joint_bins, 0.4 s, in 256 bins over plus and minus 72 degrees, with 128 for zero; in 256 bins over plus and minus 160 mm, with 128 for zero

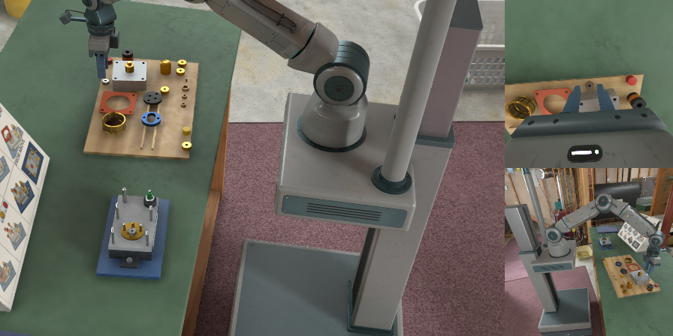R joints 5 58 -26 73 27 54 -42, 655 -212 55, 0 1 -100, 9 -100 -1, 31. Torso joints 511. Base. Camera 195 1416 1286, 2 -73 -68, -99 -10 8

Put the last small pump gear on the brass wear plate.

129 132 130 127 129 124 128 72 128 128 128 128
